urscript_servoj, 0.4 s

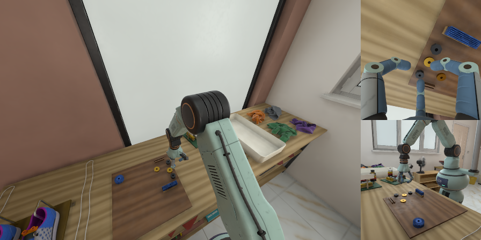R joints 1 37 103 0 36 -83, 493 -8 98, -1 0 -100, 13 99 0, 44, tips 0 -31 133, 26 15 133, -26 15 133. Torso joints 311. Base. Camera 48 172 780, 73 -36 -58, -44 -90 0
servoj([0.0159, 0.6464, 1.7963, 0.0000, 0.6221, -1.4538])
rq_move(176)
set_thumb([0.000, -0.031, 0.133])
set_index([0.026, 0.015, 0.133])
set_middle([-0.026, 0.015, 0.133])
set_torso([0.311])
set_base([0.000, 0.000, 0.0000])

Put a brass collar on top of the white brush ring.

servoj([-0.0573, 0.7269, 1.7366, -0.0046, 0.5991, -1.4305])
rq_move(174)
set_middle([-0.027, 0.015, 0.133])
